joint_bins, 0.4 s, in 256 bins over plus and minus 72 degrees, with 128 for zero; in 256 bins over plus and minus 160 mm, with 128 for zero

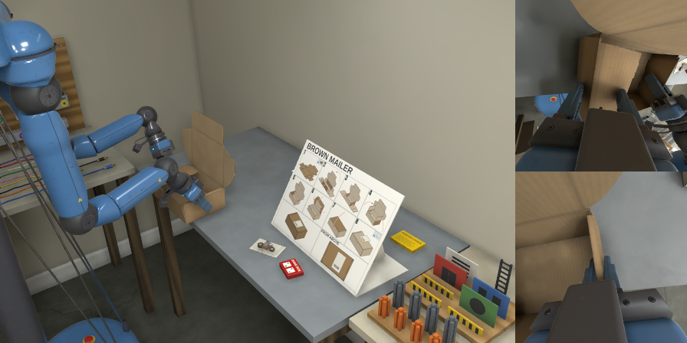R joints -17 -3 99 -9 -65 17, 524 -116 837, 53 1 -85, 2 -100 0, 13. L joints -2 9 93 29 -96 8, 508 97 875, 7 -48 -87, 2 -87 49, 63. Torso joints 727. Base. Camera -143 -1490 1803, 47 73 -49, 82 -57 -6

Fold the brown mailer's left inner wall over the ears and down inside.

128 128 128 128 128 128 21 119 126 129 108 135 133 131 128 128 128 128
